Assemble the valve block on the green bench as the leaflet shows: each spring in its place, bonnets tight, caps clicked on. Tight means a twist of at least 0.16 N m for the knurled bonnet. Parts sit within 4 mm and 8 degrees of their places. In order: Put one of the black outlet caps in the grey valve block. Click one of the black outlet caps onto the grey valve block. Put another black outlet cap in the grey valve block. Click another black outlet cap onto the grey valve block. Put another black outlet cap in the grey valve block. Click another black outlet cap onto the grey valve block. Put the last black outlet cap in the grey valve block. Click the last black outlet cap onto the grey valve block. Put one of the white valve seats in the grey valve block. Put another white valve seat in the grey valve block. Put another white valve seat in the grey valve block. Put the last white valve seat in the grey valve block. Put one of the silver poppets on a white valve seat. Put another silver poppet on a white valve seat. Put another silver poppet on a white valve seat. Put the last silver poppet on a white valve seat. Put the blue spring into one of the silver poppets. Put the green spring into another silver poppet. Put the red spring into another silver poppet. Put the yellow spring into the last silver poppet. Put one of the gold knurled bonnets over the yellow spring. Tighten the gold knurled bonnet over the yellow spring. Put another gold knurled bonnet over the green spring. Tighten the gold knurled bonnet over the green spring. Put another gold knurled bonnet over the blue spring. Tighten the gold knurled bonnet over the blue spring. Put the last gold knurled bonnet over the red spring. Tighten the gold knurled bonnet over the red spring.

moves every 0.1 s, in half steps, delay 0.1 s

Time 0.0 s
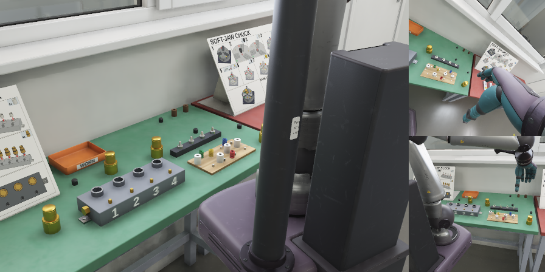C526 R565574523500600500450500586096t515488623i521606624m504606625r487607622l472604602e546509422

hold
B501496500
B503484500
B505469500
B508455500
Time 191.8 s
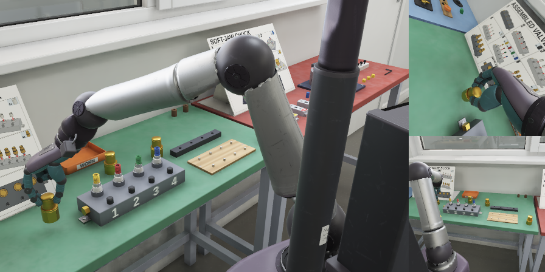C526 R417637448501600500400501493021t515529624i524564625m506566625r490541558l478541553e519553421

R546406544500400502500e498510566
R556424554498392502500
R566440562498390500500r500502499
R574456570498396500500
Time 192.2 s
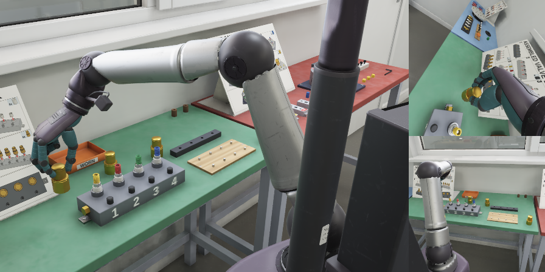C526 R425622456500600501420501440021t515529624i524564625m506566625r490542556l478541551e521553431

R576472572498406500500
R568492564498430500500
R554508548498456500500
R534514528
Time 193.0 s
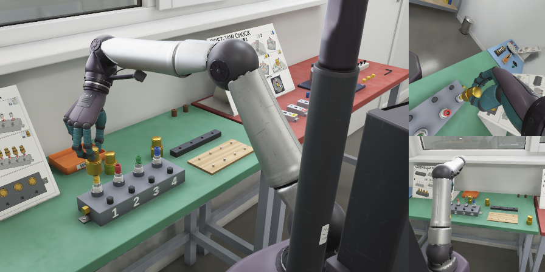C526 R439621470500600500465500406021t515529624i524564625m506566625r490543556l478541551e516560446

hold
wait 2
R504514500
R504532500
R504548500
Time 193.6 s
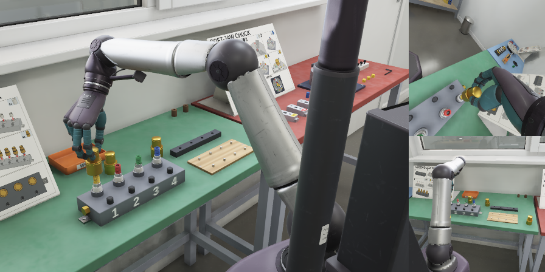C526 R439621470500600500465500406021t515529624i524564625m506566625r490543556l478541551e516560446

R504552500
R504544500
R504532500
R504520498500504502500
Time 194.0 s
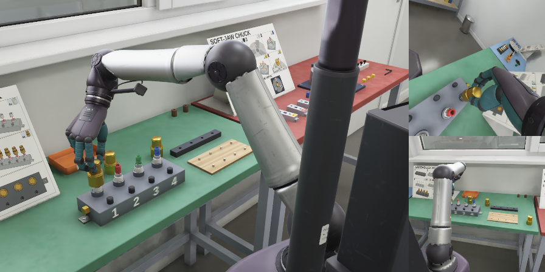C526 R439630470501600500465500406021t515529624i524564625m506566625r490543556l478541551e515561447

R502512498500508502500t503517495
R502506498500524500500e508488484
R502504500500544500500
R502502498500572500500
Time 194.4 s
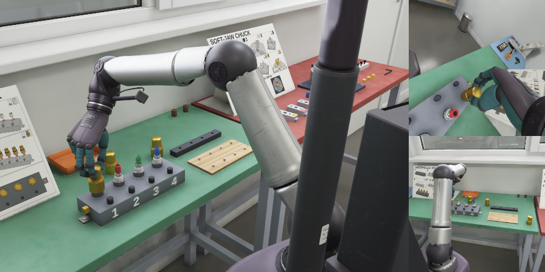C526 R439634470500600500460500408021t516529624i524564625m506566625r490543556l478541551e516561447

R504502498500596500500
R504500498500610500500
R504500500502614502500
R502502500502600502500
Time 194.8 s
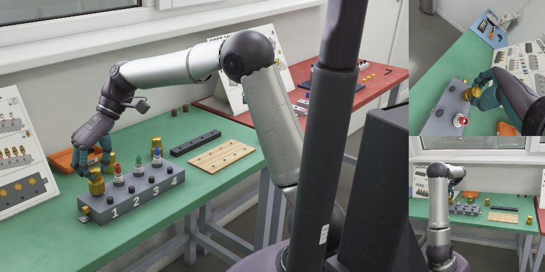C526 R439635470501600500421501438021t516529624i524564625m506566625r490543556l478541551e524554439

R502506498502584502500
R502506500500568500500
R502504498500560500500
R502500500502566500500e512490450
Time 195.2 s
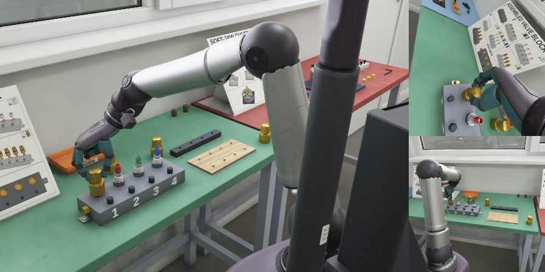C526 R439636470500600500401500488021t516529624i524564625m506566625r490543556l478541551e531549429

R504500500502578500500
R504500500502586500500
R502500500500590500500
R502500500500590500500e466512410
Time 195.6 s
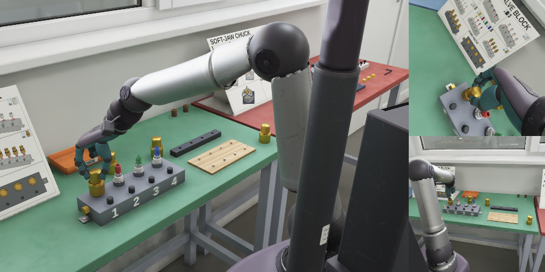C526 R439636470501600500405501530021t516529624i524565625m506566625r490543556l478541551e533547420

R502502500500594500500
R502500500502606500500
R502500500502618498500
R502498500502630498500
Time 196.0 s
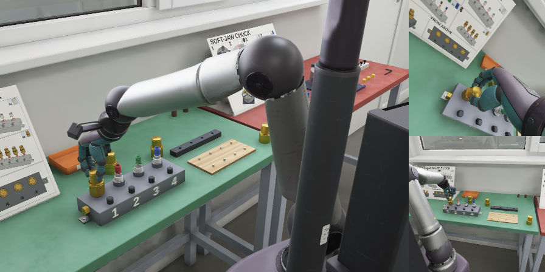C526 R439636470500600498435501576021t517529624i524565625m506566625r490543556l478541551e526550404

R502498500502636498500t500517496m500492497
R502498500502638498500
R502500500502638498500
R502500500500638498500
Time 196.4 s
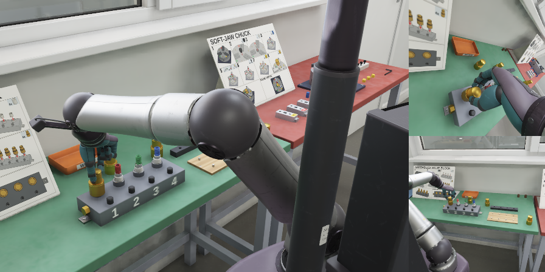C526 R439636470499600499507501600022t516529625i524564625m507565625r490543556l478541551e507566386

R504502500498638498500
R504502500498640500500
R504502500498634498500t503517494i498492498
R504502500496598498500
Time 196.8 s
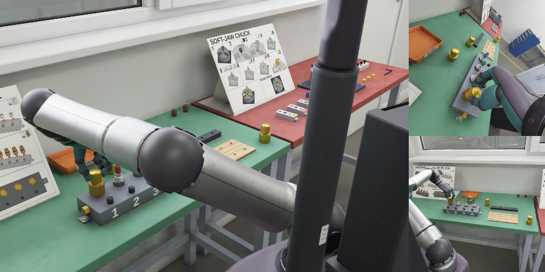C526 R439636470499600501577500564021t515529625i524564625m507566625r490543556l478541551e489583394

R504500500496552498500
hold
R504500498
hold
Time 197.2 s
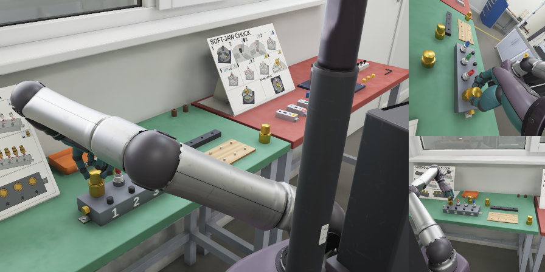C526 R439636470500600501597500526022t515528624i524564625m507566625r490543556l478541551e482589405

hold
R504500498498486500500t501510498i499495499m500495498e498504488
R504500498498468500500t500501500i500499500m500499500
R504500498500432500500t500498500i500502500m500502500
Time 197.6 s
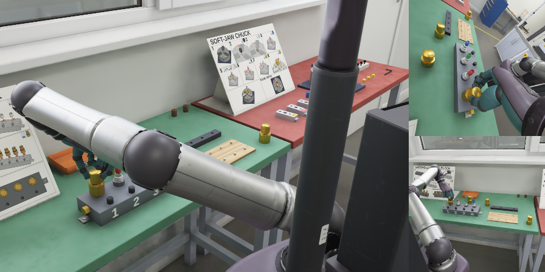C526 R439636470500600500596500527022t516528624i524564625m507565625r490543556l478541551e482589405

R502500498500400500500t499497500i500504500m500505500
R504498498500376500500t499497500i500504500
R504496498502366500500i500504500m500502500
R504496498502364500500r500499502l501498503
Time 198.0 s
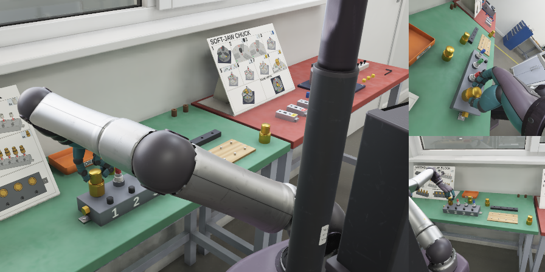C526 R439636470500600499572501570029t516525625i524568626m507569625r490543556l478541551e490582392

R504496498502364500500r500498506l501498506
R504498498502364500500m500500501r500498504l500500504
R502498498502366502500m500501501r500498506l500500502
R502500498502368502500r500499505l500500502
